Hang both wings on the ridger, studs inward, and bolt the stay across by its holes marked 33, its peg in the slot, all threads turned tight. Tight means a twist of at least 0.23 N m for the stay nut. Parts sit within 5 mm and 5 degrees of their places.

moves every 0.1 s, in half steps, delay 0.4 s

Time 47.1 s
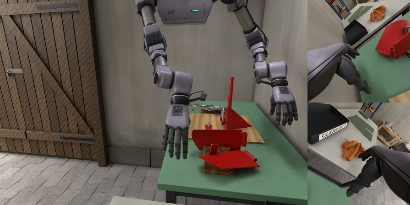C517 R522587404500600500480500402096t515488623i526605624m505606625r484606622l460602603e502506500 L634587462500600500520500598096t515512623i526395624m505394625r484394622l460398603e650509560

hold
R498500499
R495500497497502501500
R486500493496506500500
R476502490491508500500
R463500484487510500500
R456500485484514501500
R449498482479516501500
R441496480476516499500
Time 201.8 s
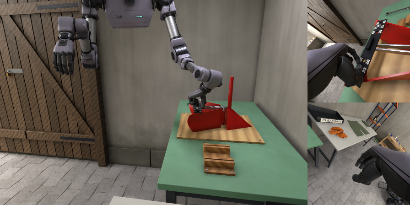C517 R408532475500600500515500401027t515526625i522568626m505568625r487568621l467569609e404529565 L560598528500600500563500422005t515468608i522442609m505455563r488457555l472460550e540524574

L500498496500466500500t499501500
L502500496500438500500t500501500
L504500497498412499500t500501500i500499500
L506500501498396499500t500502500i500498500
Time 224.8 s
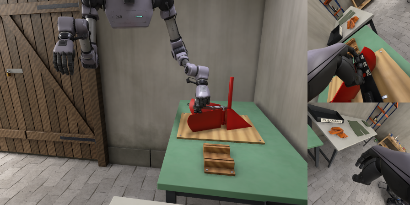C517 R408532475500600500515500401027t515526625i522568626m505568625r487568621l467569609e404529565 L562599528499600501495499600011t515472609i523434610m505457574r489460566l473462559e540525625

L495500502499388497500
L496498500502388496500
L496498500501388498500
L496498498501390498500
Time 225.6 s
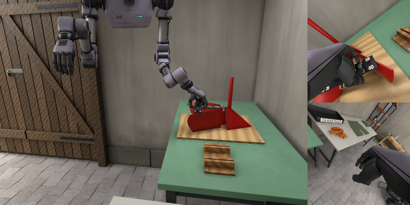C517 R408532475499600500515500401027t515526625i522568626m505568625r487568621l467569609e404529565 L561599530499600499400499499011t515472609i523434610m505457574r489460566l473462559e514531609

L497498496502400501500
L497498496502418501500
L496498498502444501500
L498498499502476501500
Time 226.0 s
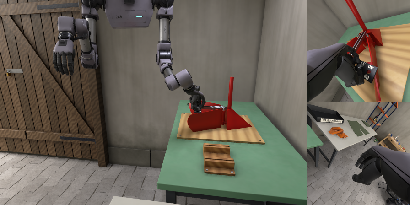C517 R408532475500600500515500401027t515526625i522568626m505568625r487568621l467569609e404529565 L560599529500600499434499425011t515472609i523434610m505457574r489460566l473462559e516530587

hold
hold
Li500501500
L501500498499504502500t500497500i499504500
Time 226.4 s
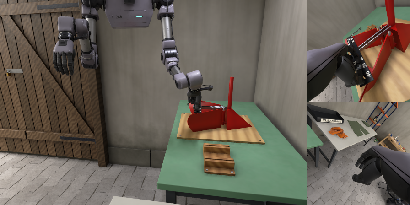C517 R409532475500600500515500401027t515526625i522568626m505568625r487568621l467569609e404529565 L560598529501600500480500402011t515472609i523434610m505457574r489460566l473462559e524527575

L500500500499512502500t500495500i499505500
L501500503500526500500i499505500
L501500503500542500500i499505500
L501500503500564500500t500502499i500501499
L501502503501582498500t501498498i500505497m500500499r500500499l500500499
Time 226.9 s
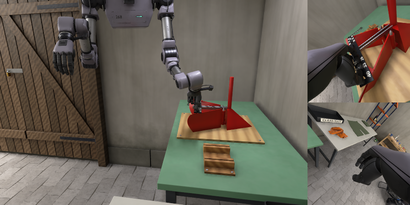C517 R408532475500600500515500401027t515526625i522568626m505568625r487568621l467569609e404529565 L560598529500600500480500402009t515471609i522436610m505457574r489460566l473462559e524527575

L501502503501596498500t501492496i499508495m500500497r500500497l500500497
L504500502500604500500t501488495i499511494
L504500502498606499500m500500497r500500497l500500498
L504500502498606499500t502488495i499512494m500500497r500500497l500500498
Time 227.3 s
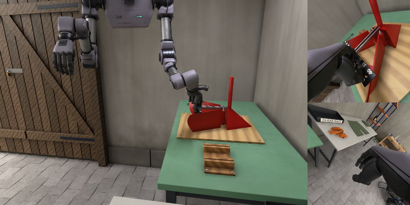C517 R408532475500600500515500401027t515526625i522568626m505568625r487568621l467569609e404529565 L560598529500600500444500417005t515469608i522440610m505457574r489460566l473462559e518529583

L502500501500604500500m500500497l500500498
L503500499498608499500t503488495m500500497r500500497l500500498
L503502499497606501500m500500497l500499498
L503502499499606502500m500500497r500499497l500499498
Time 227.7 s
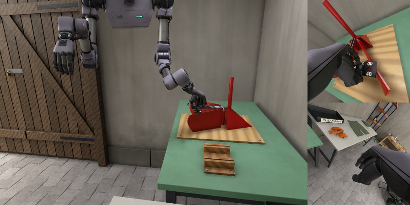C517 R408532475500600500515500401027t515526625i522568626m505568625r487568621l467569609e404529565 L561598529500600500402500480003t514467608i522441609m505457570r489460562l473462556e513531603

L501502498500606500500
L501502498498606499500m500499498l500499498
L501502498499604502500i499512493r500499499
L501502498499602502500
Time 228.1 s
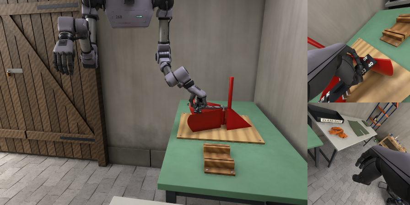C517 R408532475500600500515500401027t515526625i522568626m505568625r487568621l467569609e404529565 L562598529500600501417499556003t514467608i522441610m505457566r489460558l473462553e520529620

L501502498499602502500
L499502497501604503500
L499502497501606503500
L499502497501604503500
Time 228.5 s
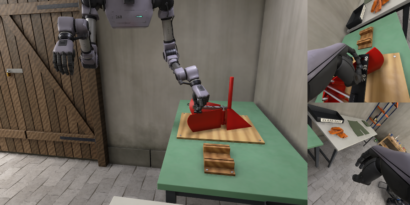C517 R408532475500600500515500401027t515526625i522568626m505568625r487568621l467569609e404529565 L562598528501600501481500598003t514467608i522441610m505456564r488458556l472460551e537526626

L498500499501594503500
L498500499501580503500
L498500499501564503500
L500500500502554501500
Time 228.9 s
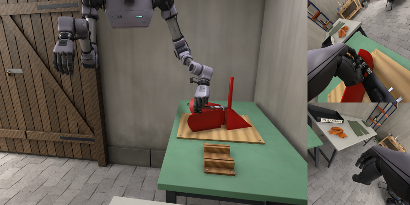C517 R408532475500600500515500401027t515526625i522568626m505568625r487568621l467569609e404529565 L562598527501600500556499583003t514467608i522441610m505456564r488458556l472460551e555522616

L499500502502548501500
L499500502502546501500
L500500500502546501500
L500500500502546501500
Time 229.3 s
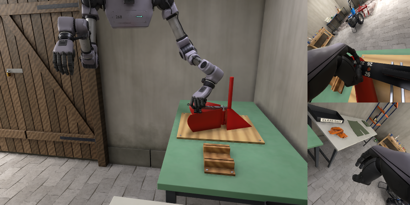C517 R408532475499600500515500401027t515526625i522568626m505568625r487568621l467569609e404529565 L561598527501600499590500544003t514467608i522441610m505456564r488458556l472460551e557522606

L499500502502544501500
L499500502500544500500
L499500502500546500500
L499500502501546498500
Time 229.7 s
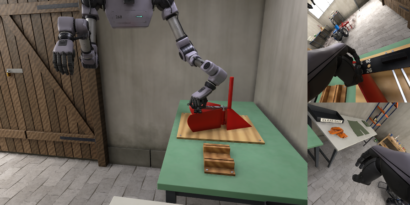C517 R408532475499600500515500401027t515526625i522568626m505568625r487568621l467569609e404529565 L561598527500600500600500505003t514467608i522441610m505456564r488458556l472460551e554523592

L498500499501546498500
L500500500502546501500
L499500502502546501500
L499500502500546500500
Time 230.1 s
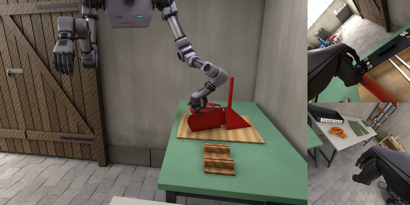C517 R408532475499600500515500401027t515526625i522568626m505568625r487568621l467569609e404529565 L560598527500600499596500471003t514467608i522441610m505456564r488458556l472460551e550524583

L499500502500544500500
L499500502500542500500
L499500502501528498500
hold
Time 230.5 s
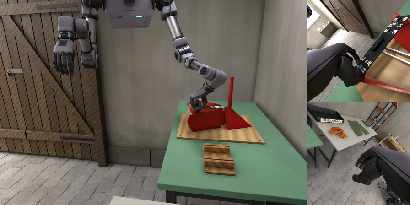C517 R408532475499600500515500401027t515526625i522568626m505568625r487568621l467569609e404529565 L560598528500600500582500443003t514467608i522441610m505456564r488458556l472460551e545523577

hold
L500500500
hold
Lt502494497i499507496r500499500
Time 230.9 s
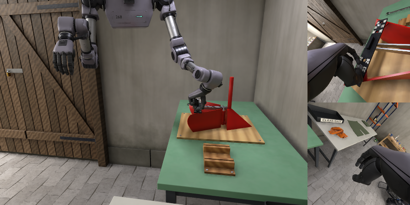C517 R408532475500600500515500401027t515526625i522568626m505568625r487568621l467569609e404529565 L560598528500600500563500422003t514467608i522442610m505456564r488458556l472460551e540523573

Lt500499500i500501500r500499500
L500502500500494500500t500501500i500499500r500501500
L502502501500488500500r500501500
L502502501499474502500t500502500i500499500
L501502498499454502500i500499500
L503502499500432500500t500505501i500495500
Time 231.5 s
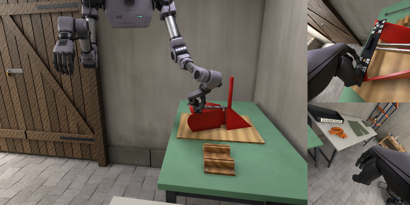C517 R408532475500600500515500401027t515526625i522568626m505568625r487568621l467569609e404529565 L560598528500600500562500422004t514468608i522441610m505456564r488457556l472460551e540523573

L504500497498412499500t501505501i501494500m500501505r500501504l500501504
L504500500498396499500t501503500m500500506r500501505l501502505
L504498500499392502500t501500500i500499500m500500506r500501506l501502505
L504498500498390504500m500500506r500501506l500501504
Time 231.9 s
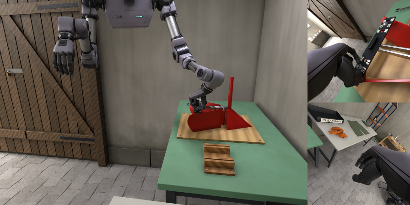C517 R408532475500600500515500401027t515526625i522568626m505568625r487568621l467569609e404529565 L560599528500600500577500437006t514469608i522440610m505456564r488458556l472460551e544523575

L504500500497390501500t501499500l500500503
L504500502497392501500
L501500503497390501500m500500501l500500501
L502500501496404500500l500500501
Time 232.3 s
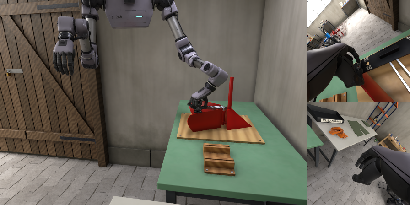C517 R408532475500600500515500401027t515526625i522568626m505568625r487568621l467569609e404529565 L561599527501600501600499504013t515473609i523434610m505456569r489460561l473463556e554523593

L500498500496428498500
L500498500498454499500
hold
L500500500498496499500
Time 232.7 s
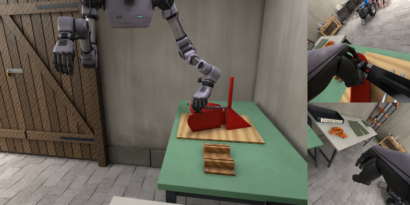C517 R408532475500600500515500401027t515526625i522568626m505568625r487568621l467569609e404529565 L562599528500600502566499576012t516473609i523435610m505457574r489460565l473463559e556522615

hold
hold
hold
L498500499t500499500i500502500r500500501
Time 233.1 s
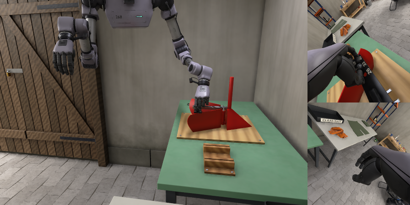C517 R408532475500600500515500401027t515526625i522568626m505568625r487568621l467569609e404529565 L562598528500600500533500594011t516472609i523435610m505457574r489460565l473463560e550523622

Lt500496500i500505500
L498500499t500495500i500506500
Li500506500
Li500506500
Lt501498498i500504497r500500499
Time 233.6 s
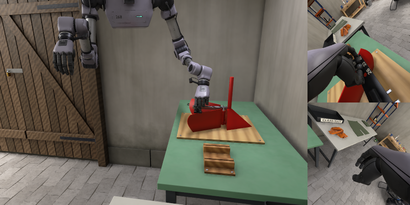C517 R408532475500600500515500401027t515526625i522568626m505568625r487568621l467569609e404529565 L562598528500600500534500594010t516472609i522436610m505457574r489460566l473463560e549523623

L499502502t501489494i499512492m500500497r500500497l500500498
Lt503481489i499518486
L498502504t503480489i499519486m500500497r500500497l500500497
L498504504t503478488i498522485m500500497r500500497
Lm500500497r500500497l500500498
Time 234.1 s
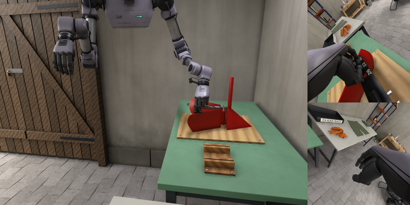C517 R408532475500600500515500401027t515526625i522568626m505568625r487568621l467569609e404529565 L562598527500600500534500594004t516468608i522442610m505457573r489460565l473463559e549523622

Lm500500497r500500497l500500498
Lm500500497r500499497l500500498
hold
L498504504500502500500m500500497r500499498l500499498
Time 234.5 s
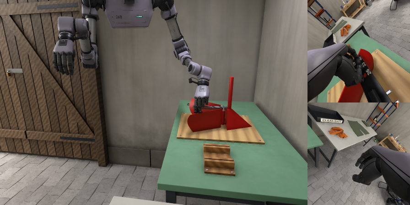C517 R409532475500600500515500401027t515526625i522568626m505568625r487568621l467569609e404529565 L561598528500600500534500594003t515468608i522442610m505456569r489460562l473463556e549523623

L499504502500508500500
L499504502500516500500
L499504502502524501500t504478488m500499498r500499499l500499498
L499504502502528501500
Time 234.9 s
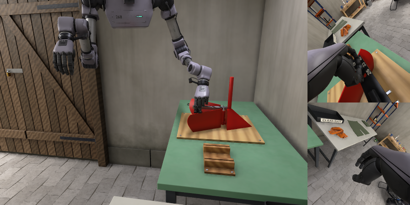C517 R408532475500600500515500401027t515526625i522568626m505568625r487568621l467569609e404529565 L561598528500600499534501594003t515468608i522442610m505456565r488459558l473462554e549523623

L499504502500530500500
L499504502500532500500
L499504502500532500500
L499504502500532500500
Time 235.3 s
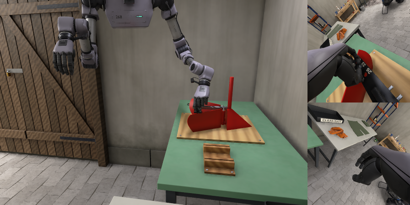C517 R408532475500600500515500401027t515526625i522568626m505568625r487568621l467569609e404529565 L561598528500600500549500587004t515468608i522442610m505456563r488458557l472461551e552522620

L499504502502532501500
L499504502502530501500
L499504502500532500500
L499504502500532500500
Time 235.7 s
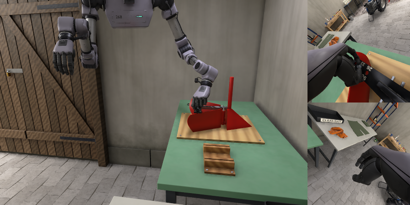C517 R408532475500600500515500401027t515526625i522568626m505568625r487568621l467569609e404529565 L561598528500600499568500574004t515468608i522442610m505455563r488458556l472461551e556522616

L499504502500532500500
L497504501500532500500
L497504501502530501500
L499504502502530501500
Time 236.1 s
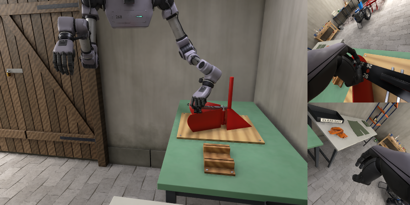C517 R408532475500600500515500401027t515526625i522568626m505568625r487568621l467569609e404529565 L561598528500600499581500558004t515468608i522442610m505455563r488458556l472461551e557522611

L497504501500532500500
L497504501500532500500
L497504501500532500500
L497504501500532500500
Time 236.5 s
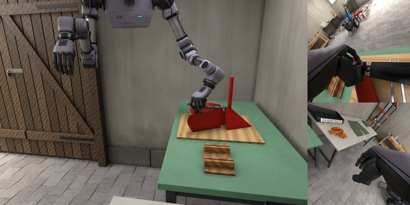C517 R408532475500600500515500401027t515526625i522568626m505568625r487568621l467569609e404529565 L561598528500600500593500536004t515468608i522442610m505455563r488458556l472461551e557523603

L497504501502532501500
L497504501502532501500
L497504501500530500500
L497504501500532500500
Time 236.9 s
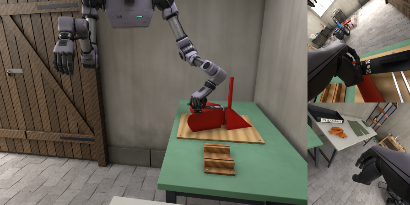C517 R409532475500600500515500401027t515526625i522568626m505568625r487568621l467569609e404529565 L561598528500600499599500513004t515468608i522442610m505455563r488458556l472461551e555523597

L497504501500532500500
L497504501500530500500
L497504501500532500500
L497504501502532501500
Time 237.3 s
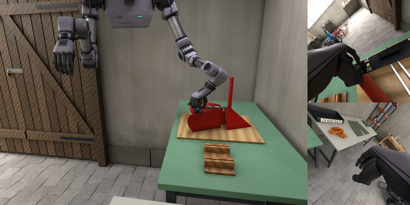C517 R409532475500600500515500401027t515526625i522568626m505568625r487568621l467569609e404529565 L560598528500600500600500492004t515468608i522442610m505455563r488458556l472461551e553523592

L497504501502530501500
L497504501500532500500
L497504501500532500500
L497504501500532500500
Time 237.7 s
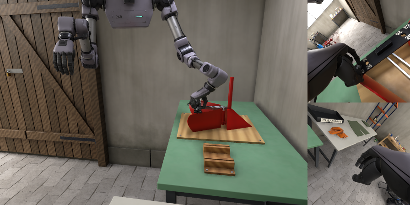C517 R409532475500600500515500401027t515526625i522568626m505568625r487568621l467569609e404529565 L560598528500600500594500467004t515468608i522442610m505455563r488458556l472461551e550524584

L497504501500532500500
L497504501500530500500
L497504501500530500500
L497504501500530500500
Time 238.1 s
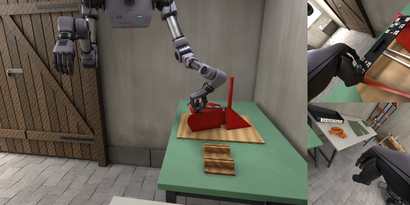C517 R409532475500600500515500401027t515526625i522568626m505568625r487568621l467569609e404529565 L560598528500600500584500445004t515468608i522442610m505455563r488458556l472461551e546524578

L496504500502524501500
L496504500500518500500
L496504500500512500500
hold
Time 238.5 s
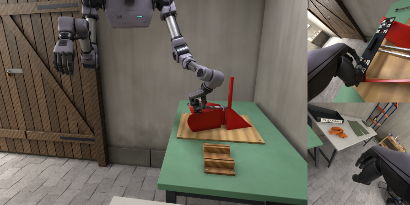C517 R408532475500600500515500401027t515526625i522568626m505568625r487568621l467569609e404529565 L560598528500600500569500428004t515468608i522442610m505455563r488458556l472461551e542524575

hold
L498500499
hold
hold
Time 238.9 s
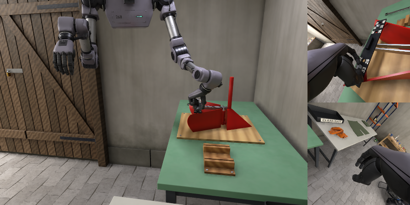C517 R409532475500600500515500401027t515526625i522568626m505568625r487568621l467569609e404529565 L560598528500600500563500422004t515468608i522442610m505455563r488458556l472461551e540524573

hold
L497502501t504480489i499520485r500499499l500499500
L497504501500498500500t501490496i499510494
L497504501500492500500t500501500i500500501r500501500l500501500
L498504499500482500500i500499500r500501501l500501500
L498504499500462500500t500501500
L501504498500440500500t500501500i500499499
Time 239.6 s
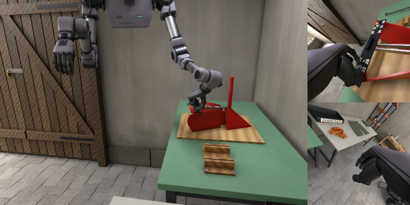C517 R409532475500600500515500401027t515526625i522568626m505568625r487568621l467569609e404529565 L560598528500600500563500422004t515468608i522442610m505455563r488458556l472461551e540524573

L504502500500418500500t500502500i500498500
L504500500500402500500t501506501i501493500m500500502r500500501l500500501
L504500500497394501500i501493500m500501506r500501505l500501504
L504500500497392501500t501503500i501496499r500501505l500501506
